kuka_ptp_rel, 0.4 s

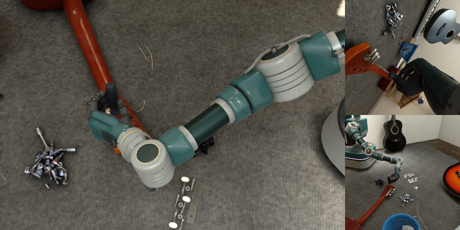R joints 52 23 -33 39 151 88 -171, 603 -494 172, -60 -74 -31, 80 -57 -20, 19, tips 16 30 124, 22 64 126, 4 63 125, -13 61 122, -27 59 109. Torso joints 9. Camera 823 -87 1004, -34 -33 -88, -80 60 8

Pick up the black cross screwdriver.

PTP_REL {A1 0.10, A2 0.04, A3 0.07, A4 -0.45, A5 -0.04, A6 -0.41, A7 0.07}
GRIP(3.9)
